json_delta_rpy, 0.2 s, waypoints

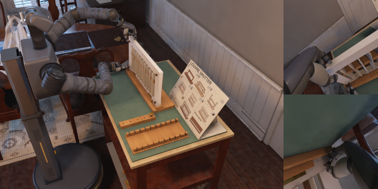R 600 209 66, 100 -1 -8, -4 77 -64, 5, tips 15 36 123, 24 56 125, 5 56 125, -10 43 56, -22 41 51. L 631 161 318, 5 -1 -100, -100 0 -5, 20, tips 15 -23 124, 14 -73 126, 6 -43 75, -10 -40 66, -21 -39 59. Base. Camera 47 -1435 1191, 30 72 -63, 92 -39 -1

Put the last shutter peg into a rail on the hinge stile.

{"right": {"position": {"x": 5.8, "y": 0.9, "z": -3.2}, "rotation": {"roll": 0.0, "pitch": 0.2, "yaw": 0.0}, "grip": 0.00, "thumb": {"thumb_x": -0.2, "thumb_y": 8.4, "thumb_z": -2.9}, "index": {"index_x": -1.5, "index_y": -3.9, "index_z": -1.3}, "middle": {"middle_x": 0.0, "middle_y": -5.3, "middle_z": -2.5}, "ring": {"ring_x": -0.1, "ring_y": 0.2, "ring_z": -0.1}, "little": {"little_x": 0.4, "little_y": 0.0, "little_z": 0.0}}, "left": {"position": {"x": 0.9, "y": 2.8, "z": -19.7}, "rotation": {"roll": 0.5, "pitch": 2.7, "yaw": 0.2}, "grip": 0.22, "thumb": {"thumb_x": 0.1, "thumb_y": -0.3, "thumb_z": 0.3}, "index": {"index_x": 1.0, "index_y": -1.0, "index_z": 1.0}, "middle": {"middle_x": 0.0, "middle_y": -0.1, "middle_z": -0.7}, "ring": {"ring_x": 0.0, "ring_y": 0.0, "ring_z": 0.1}, "little": {"little_x": 0.2, "little_y": 0.0, "little_z": 0.1}}, "base": {"forward": -0.1, "left": 0.0, "turn_left": 0.0}}
